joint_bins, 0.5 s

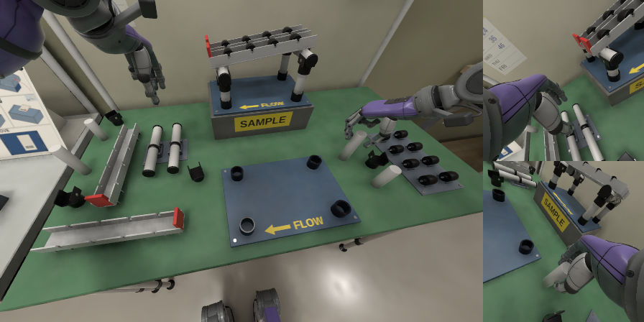R joints 75 99 -56 109 109 -45 -26, 429 -410 951, 0 0 -100, 87 50 0, 33, tips 15 21 124, 24 68 126, 6 71 125, -10 40 66. L joints 123 40 -76 107 65 -90 64, 559 108 1081, 0 0 -100, -100 0 0, 48, tips 15 -15 124, 24 -78 125, 6 -79 125, -10 -40 66. Torso joints 405. Base. Head -11 52. Camera 169 -15 1277, 60 -12 -79, -20 -98 0

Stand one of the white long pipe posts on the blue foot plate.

127 128 127 128 128 130 127 46 128 131 128 128 123 128 128 122 128 128 128 128 128 128 128 128 128 128 128 128 128 128 128 128 128 128 128 128 128 128 128 128 128 128 128 128 128 128
